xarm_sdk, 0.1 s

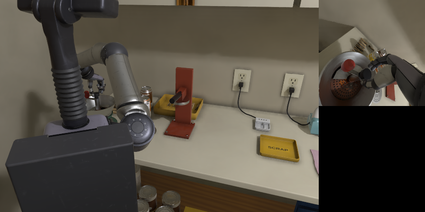R 612 -78 186, 0 1 -100, 64 -77 0, 36, tips 12 14 105, 19 63 106, 5 63 106, -8 34 55. Base. Camera -572 -48 671, 86 -25 -44, -28 -96 -2
arm.set_servo_cartesian([612.0, -77.6, 185.9, -179.7, -0.1, 39.5])
arm.set_gripper_position(382)
arm.move_thumb(12.1, 14.3, 104.6)
arm.move_index(19.5, 63.0, 105.7)
arm.move_middle(5.4, 63.1, 105.5)
arm.move_ring(-8.5, 34.1, 55.2)
base.move(0.0, 0.0, 0.0)

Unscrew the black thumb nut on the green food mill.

arm.set_servo_cartesian([610.6, -72.7, 185.3, -180.2, 0.2, 9.9])
arm.set_gripper_position(364)
arm.move_thumb(12.8, 15.4, 104.6)
arm.move_index(19.5, 62.9, 105.7)
arm.move_middle(5.4, 63.0, 105.5)
arm.move_ring(-8.5, 34.0, 55.2)
base.move(0.0, 0.1, 0.0)
